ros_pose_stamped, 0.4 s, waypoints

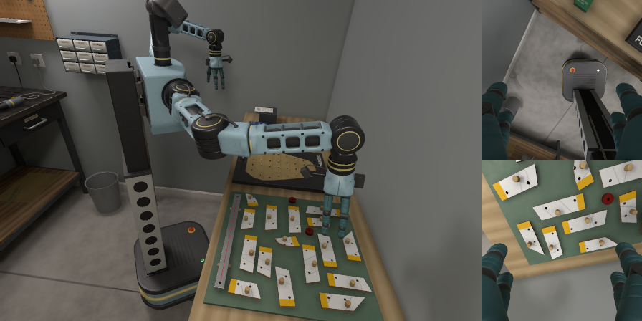R 337 -714 223, 9 -10 -99, 70 71 0, 112, tips 19 -66 131, 19 66 131, -19 66 131, -19 -66 131. L 343 231 292, 0 0 -100, 0 -100 0, 112, tips 19 66 131, 19 -66 131, -19 -66 131, -19 66 131. Base. Camera -100 -1050 678, 37 76 -54, 91 -40 5
right_pose: {position: {x: 0.3373, y: -0.7143, z: 0.2225}, orientation: {x: 0.379, y: 0.923, z: -0.027, w: 0.062}}
right_gripper: {position: 0.1117}
right_thumb: {thumb_x: 0.0186, thumb_y: -0.0660, thumb_z: 0.1311}
right_index: {index_x: 0.0186, index_y: 0.0659, index_z: 0.1311}
right_middle: {middle_x: -0.0186, middle_y: 0.0660, middle_z: 0.1311}
right_ring: {ring_x: -0.0186, ring_y: -0.0660, ring_z: 0.1311}
left_pose: {position: {x: 0.3435, y: 0.2315, z: 0.2917}, orientation: {x: 1.000, y: 0.001, z: -0.001, w: 0.002}}
left_gripper: {position: 0.1117}
left_thumb: {thumb_x: 0.0186, thumb_y: 0.0661, thumb_z: 0.1310}
left_index: {index_x: 0.0186, index_y: -0.0661, index_z: 0.1310}
left_middle: {middle_x: -0.0186, middle_y: -0.0661, middle_z: 0.1310}
left_ring: {ring_x: -0.0186, ring_y: 0.0662, ring_z: 0.1310}
base: {forward: 0.0000, left: 0.0000, turn_left: 0.000}

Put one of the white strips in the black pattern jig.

right_pose: {position: {x: 0.3359, y: -0.7190, z: 0.2196}, orientation: {x: 0.379, y: 0.923, z: -0.024, w: 0.063}}
right_thumb: {thumb_x: 0.0186, thumb_y: -0.0658, thumb_z: 0.1312}
right_index: {index_x: 0.0186, index_y: 0.0657, index_z: 0.1312}
right_middle: {middle_x: -0.0186, middle_y: 0.0657, middle_z: 0.1312}
right_ring: {ring_x: -0.0186, ring_y: -0.0657, ring_z: 0.1312}
left_pose: {position: {x: 0.3420, y: 0.2264, z: 0.2932}, orientation: {x: 1.000, y: 0.001, z: 0.000, w: 0.000}}
base: {forward: -0.0005, left: -0.0009, turn_left: -0.001}
